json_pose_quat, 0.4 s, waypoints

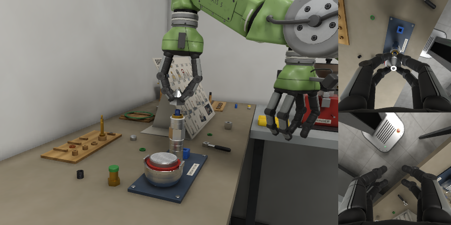R 262 -67 120, 0 0 -100, 71 71 0, 31, tips 18 -23 146, 18 24 147, -18 24 147, -18 -24 147. L 511 -2 191, 3 5 -100, -97 -25 -4, 9, tips 17 12 147, 18 -14 148, -18 -15 148, -18 11 148. Base. Camera 315 574 287, 35 -91 -22, -93 -36 3
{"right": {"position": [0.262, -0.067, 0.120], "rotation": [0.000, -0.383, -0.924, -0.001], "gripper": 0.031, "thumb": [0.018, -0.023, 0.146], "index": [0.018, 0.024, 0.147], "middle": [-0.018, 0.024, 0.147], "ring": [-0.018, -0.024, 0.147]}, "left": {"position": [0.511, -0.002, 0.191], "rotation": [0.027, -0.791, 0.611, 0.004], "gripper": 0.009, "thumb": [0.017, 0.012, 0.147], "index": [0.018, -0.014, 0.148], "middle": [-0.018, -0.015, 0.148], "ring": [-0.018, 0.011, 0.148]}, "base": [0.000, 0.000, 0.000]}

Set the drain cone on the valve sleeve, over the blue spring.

{"right": {"position": [0.261, -0.067, 0.120], "thumb": [0.018, -0.024, 0.146], "middle": [-0.018, 0.023, 0.147]}, "left": {"position": [0.511, -0.002, 0.188], "rotation": [0.026, -0.791, 0.611, 0.005], "gripper": 0.000, "thumb": [0.014, 0.006, 0.145], "index": [0.018, -0.004, 0.145], "middle": [-0.018, -0.011, 0.147], "ring": [-0.018, 0.006, 0.146]}}
